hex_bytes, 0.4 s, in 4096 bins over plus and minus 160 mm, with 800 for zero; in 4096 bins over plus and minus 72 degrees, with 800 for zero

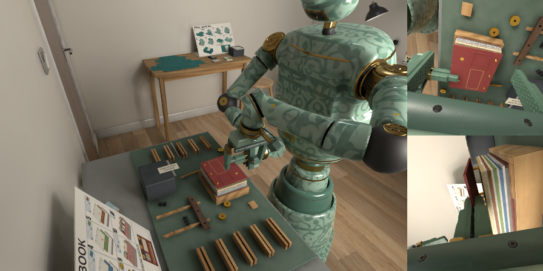R 89 614 759, -91 3 -41, 3 100 2, 2. L 114 493 617, -7 98 16, -91 0 -40, 110. Base. Camera 699, -1 54 84, 100 2 0

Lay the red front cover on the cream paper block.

7FF7E37F97A47FF80BFFF800800800800800800007800800800
